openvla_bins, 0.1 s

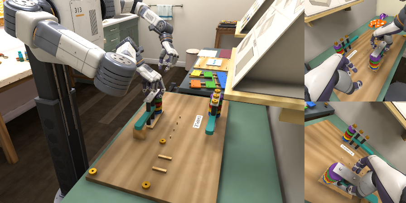R 2 -32 966, 0 89 45, 94 15 -30, 41, tips 15 19 124, 23 74 125, 6 74 125, -10 40 61, -21 39 55. L 56 -165 1115, -32 93 19, -63 -36 69, 15, tips 15 -26 125, 15 -68 125, 6 -43 74, -10 -41 66, -21 -39 60. Base. Camera 567, -1 -89 -46

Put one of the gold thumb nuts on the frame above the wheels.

129 123 122 128 126 127 107 128 128 128 128 128 128 128 128 128 128 128 129 128 128 129 128 128 128 128 128 128 39 128 128 128 128 128 128 128 128 128 128 128 128 128 128 128 128 128 128
